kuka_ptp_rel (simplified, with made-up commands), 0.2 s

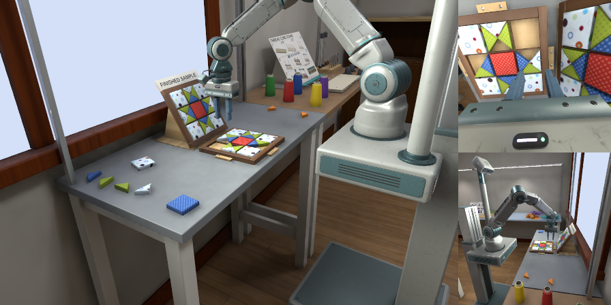R joints 12 39 49 104 -36 54 -40, 518 202 940, -1 0 -100, 100 5 -1, 35. Torso joints 516. Base. Camera -170 1061 1300, 56 -72 -41, -80 -60 -4

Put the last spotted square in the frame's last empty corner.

PTP_REL {A1 0.03, A2 -0.07, A3 0.08, A4 -0.19, A5 0.14, A6 0.23, A7 -0.15}
